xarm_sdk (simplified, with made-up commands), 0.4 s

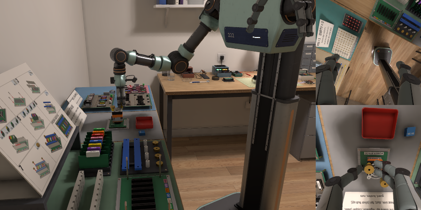R 522 -386 110, 0 0 -100, 33 95 0, 25, tips 0 -22 145, 12 20 146, -12 21 147. L 411 362 495, 0 0 -100, 0 -100 0, 126, tips 0 75 145, 12 -74 147, -12 -74 147. Base. Camera 948 782 526, -45 -83 -33, -88 48 0
right.set_servo_cartesian([522.4, -386.4, 109.8, 179.8, -0.1, 161.0])
right.set_gripper_position(170)
right.move_thumb(0.0, -21.7, 145.1)
right.move_index(11.5, 20.4, 146.3)
right.move_middle(-11.5, 20.9, 146.5)
left.set_servo_cartesian([410.7, 362.1, 495.3, 180.0, 0.1, 0.0])
left.set_gripper_position(850)
left.move_thumb(0.0, 75.1, 145.4)
left.move_index(11.5, -74.1, 146.5)
left.move_middle(-11.5, -74.1, 146.5)
base.move(0.0, 0.0, 0.0)

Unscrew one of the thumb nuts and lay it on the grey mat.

right.set_servo_cartesian([520.8, -385.1, 109.9, 179.9, -0.1, 106.6])
right.set_gripper_position(171)
right.move_index(11.5, 20.5, 146.2)
right.move_middle(-11.5, 21.4, 146.5)
left.set_servo_cartesian([410.5, 362.3, 495.4, 180.0, 0.1, 0.0])
